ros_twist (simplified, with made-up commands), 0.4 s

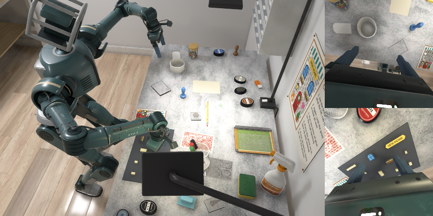R 510 -286 74, -1 1 -100, -33 -94 -1, 82. L 414 312 183, 27 0 -96, 0 -100 0, 110. Base. Camera 663 -948 1086, -13 67 -73, 98 18 -2

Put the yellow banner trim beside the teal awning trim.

right_twist: {linear: {x: 0.018, y: -0.144, z: 0.006}, angular: {x: 0.00, y: -0.01, z: 0.68}}
right_gripper: {position: 0.082}
left_twist: {linear: {x: 0.000, y: 0.000, z: 0.000}, angular: {x: 0.00, y: 0.00, z: 0.00}}
left_gripper: {position: 0.110}
cmd_vel: {linear: {x: 0.000, y: 0.000}, angular: {z: 0.000}}
